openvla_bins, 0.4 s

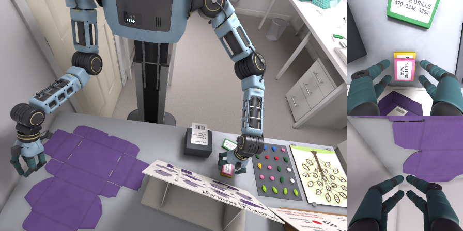R -527 197 656, -27 90 34, 94 33 -12, 4, tips 19 -10 131, 19 10 131, -19 10 131, -19 -10 132. L 250 229 814, -10 58 81, 96 26 -7, 59, tips 19 37 131, 19 -38 131, -19 -38 131, -19 37 131. Base. Camera 1582, 10 -58 -81

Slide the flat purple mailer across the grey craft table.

128 128 128 128 128 128 8 128 128 128 128 128 128 128 128 128 128 128 128 109 75 100 113 123 129 70 128 114 128 128 141 128 128 141 128 128 115 128 128 128 128
